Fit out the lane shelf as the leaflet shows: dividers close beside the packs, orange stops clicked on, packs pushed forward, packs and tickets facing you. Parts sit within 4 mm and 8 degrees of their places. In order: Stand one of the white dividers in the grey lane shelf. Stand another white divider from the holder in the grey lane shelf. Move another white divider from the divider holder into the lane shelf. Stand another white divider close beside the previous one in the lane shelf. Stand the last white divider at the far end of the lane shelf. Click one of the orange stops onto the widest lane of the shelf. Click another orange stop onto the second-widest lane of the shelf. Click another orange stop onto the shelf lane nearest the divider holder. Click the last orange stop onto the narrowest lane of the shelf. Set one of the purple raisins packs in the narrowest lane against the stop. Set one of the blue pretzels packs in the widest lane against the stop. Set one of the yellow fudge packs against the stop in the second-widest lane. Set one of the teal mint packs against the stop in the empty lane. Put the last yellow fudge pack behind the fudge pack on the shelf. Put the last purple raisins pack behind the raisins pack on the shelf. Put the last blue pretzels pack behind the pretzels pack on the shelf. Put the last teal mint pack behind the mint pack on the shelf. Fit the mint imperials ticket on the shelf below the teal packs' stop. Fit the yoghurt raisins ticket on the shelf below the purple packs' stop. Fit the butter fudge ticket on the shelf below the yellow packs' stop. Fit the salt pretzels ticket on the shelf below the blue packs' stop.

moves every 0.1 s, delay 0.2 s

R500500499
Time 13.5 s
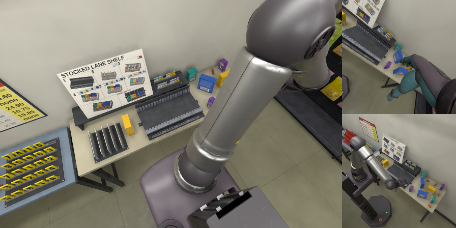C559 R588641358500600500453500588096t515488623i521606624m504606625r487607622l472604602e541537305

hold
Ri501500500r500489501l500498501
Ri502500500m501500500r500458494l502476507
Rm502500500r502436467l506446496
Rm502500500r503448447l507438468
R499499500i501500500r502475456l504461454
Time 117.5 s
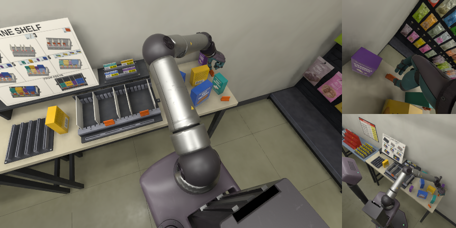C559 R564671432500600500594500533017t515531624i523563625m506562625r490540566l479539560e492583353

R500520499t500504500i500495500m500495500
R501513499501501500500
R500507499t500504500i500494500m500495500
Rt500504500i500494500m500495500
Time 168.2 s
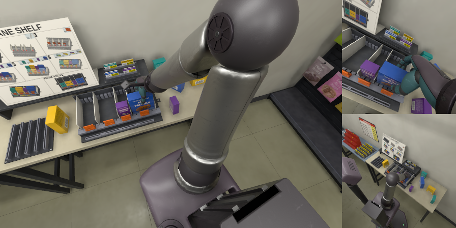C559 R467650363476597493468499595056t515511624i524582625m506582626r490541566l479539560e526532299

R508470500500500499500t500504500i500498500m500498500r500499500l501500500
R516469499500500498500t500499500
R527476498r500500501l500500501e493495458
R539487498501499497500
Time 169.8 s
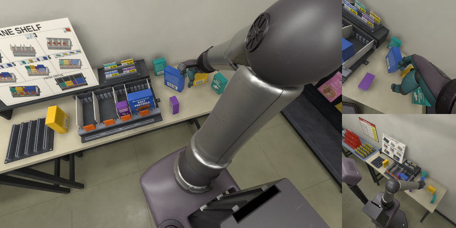C559 R521643383492600497466500594051t515514624i524579625m506580625r490540566l478539560e537532292

R536504559502500496500
R534507555502500496500
R530510549502500497500
R521516532
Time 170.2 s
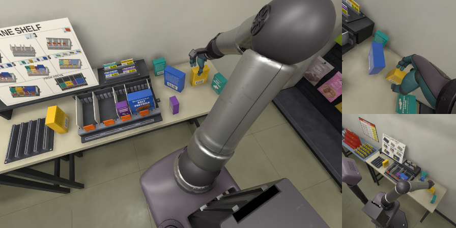C559 R535645404497600499466500594051t515514624i524579625m506580625r490540566l478539560e545539308

R510519516
R503515504501500499500
hold
hold
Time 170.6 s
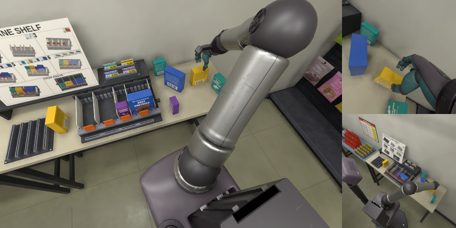C559 R541651415499600499466500594051t515514624i524579625m506580625r490540566l478539560e550546319

hold
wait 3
R499499498
hold
hold
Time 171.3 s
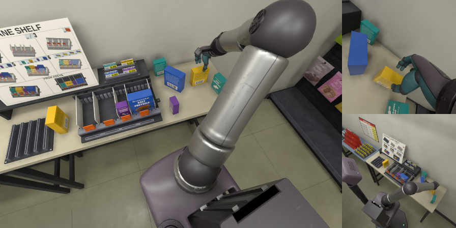C559 R541652415500600500466500594051t515514624i524579625m506580625r490540566l478539560e551547320

hold
R500508499
R501517499
R501523499
R501522499t500505500i500495500m500495500
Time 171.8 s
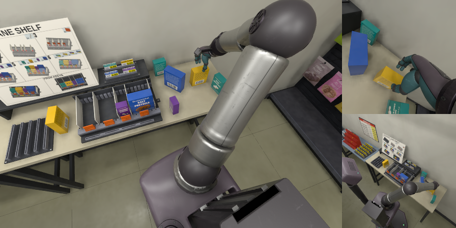C559 R541652415500600500466500594051t515514624i524579625m506580625r490540566l478539560e551547320

R500515499
Rt500505500i500495500m500495500
R500502499t500504500i500495500m500495500
Rt500504500i500495500m500495500
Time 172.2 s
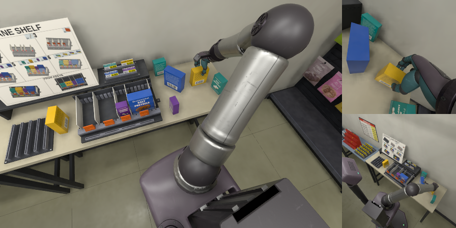C559 R541660415500600500466500594044t515517624i524576625m506576625r490540566l478539560e554550323

Rt500504500i500495500m500495500
Rt500501500i500498500m500498500
Rt501510498i499496499m500495498r500500499l501500499
Rt502521495i499491498m500491497r500500497l501500497
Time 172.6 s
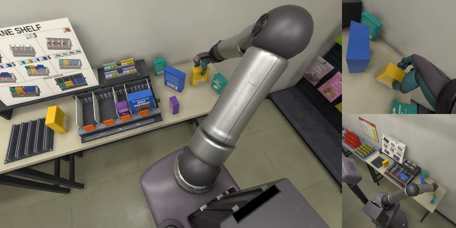C559 R541660415500600500466500594036t515520624i524571626m506571626r490540566l478539560e555551324

Rt502529491i499487496m499487495
Rt502527492r500500497
Rt502528492i498485496m499485495r500500497l501500498
R500497499l501501498
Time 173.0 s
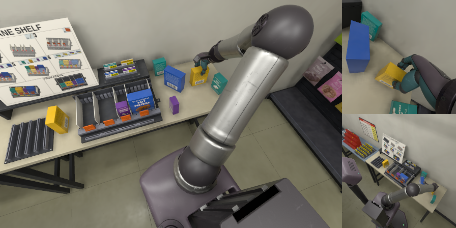C559 R542661415500600500466500594033t515523624i524570625m506570625r490540563l479539557e555551324

R500489499r500500497l501501498
R500477499m500486495r500501497l500500498
R500460499
R499446498t502528491r500501497l500500498
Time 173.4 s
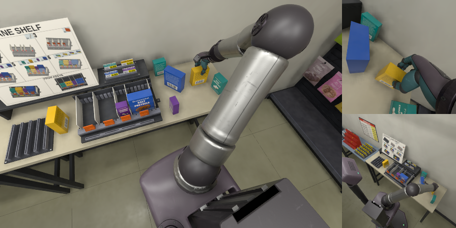C559 R542659415500600500466500594032t515522624i523570625m506569625r490540560l479540555e554550323

R496436498500497500500
R489434496500493500500
R476441495500484500500r500501499l500501499
R462454492499475501500
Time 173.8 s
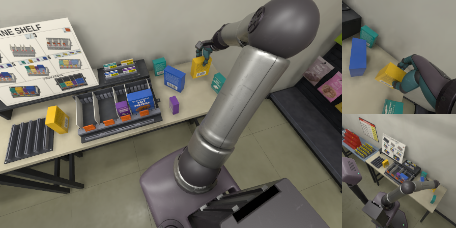C559 R541641415500600500464500593032t515522624i523570625m507570625r490541557l479540552e548544317

R451470490499467501500
R447483490499464501500r499501499l500501499
R445491489500463501500
R445494489500462501500
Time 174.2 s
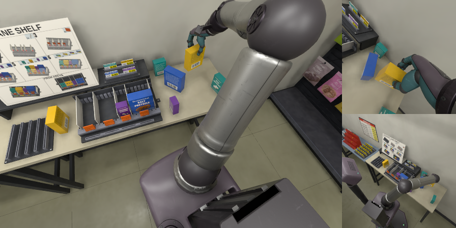C559 R528626413500600499438500579032t515522624i523570625m507570625r490542557l478541552e545540312

R444494489499462501500
R444494489499462501500
R445494488499463501500
R446494486499463501500
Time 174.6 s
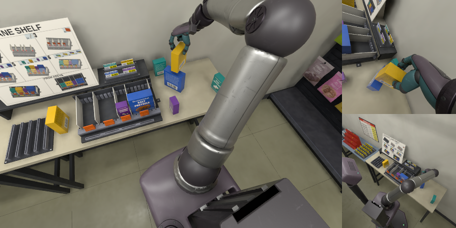C559 R509624409500600499410500544032t515522624i523570625m507570625r490542556l478542551e547543317

R447493483499463500500
R448493480499463500500
R449494477499463500500
R450494474499463500500
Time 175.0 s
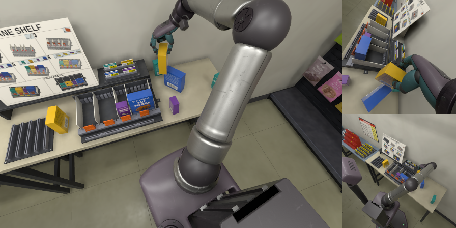C559 R490622404500600498400500500032t515522624i523570625m507570625r490542556l478542551e545549327

R451494471499462500500
R452494469499462500500
R453494466499463500500
R454494463499463500500
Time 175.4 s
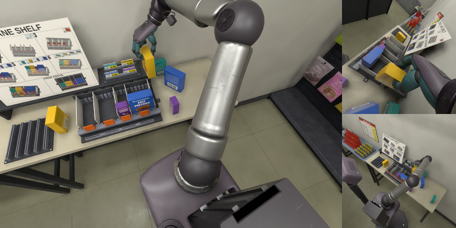C559 R473620396502600497410500456032t515522624i523570625m507570625r490542556l478542551e538553335

R455493460500463499500
R456494457500463499500
R457494455500463499500
R458494454499463499500
